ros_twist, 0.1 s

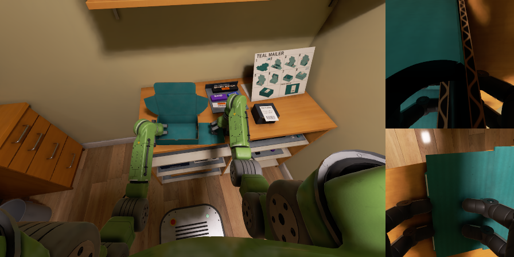R 536 -237 763, 3 16 -99, 14 98 16, 33, tips 18 -27 131, 18 23 130, -18 23 130, -18 -27 131. L 601 118 779, 56 -8 -82, 14 99 0, 5, tips 19 11 129, 18 -10 127, -18 -10 127, -18 12 127. Base. Camera 101 -12 1480, 56 -8 -82, -15 -99 0

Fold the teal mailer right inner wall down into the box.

right_twist: {linear: {x: 0.015, y: 0.093, z: 0.057}, angular: {x: 0.05, y: 0.03, z: -0.01}}
right_gripper: {position: 0.029}
right_thumb: {thumb_x: 0.000, thumb_y: 0.000, thumb_z: 0.000}
right_index: {index_x: 0.000, index_y: 0.000, index_z: 0.000}
right_middle: {middle_x: 0.000, middle_y: 0.000, middle_z: 0.000}
right_ring: {ring_x: 0.000, ring_y: 0.000, ring_z: 0.000}
left_twist: {linear: {x: 0.000, y: 0.000, z: 0.000}, angular: {x: 0.00, y: 0.00, z: 0.00}}
left_gripper: {position: 0.000}
left_thumb: {thumb_x: 0.000, thumb_y: 0.000, thumb_z: 0.000}
left_index: {index_x: 0.000, index_y: 0.000, index_z: 0.000}
left_middle: {middle_x: 0.000, middle_y: 0.000, middle_z: 0.000}
left_ring: {ring_x: 0.000, ring_y: 0.000, ring_z: 0.000}
cmd_vel: {linear: {x: 0.000, y: 0.000}, angular: {z: 0.00}}
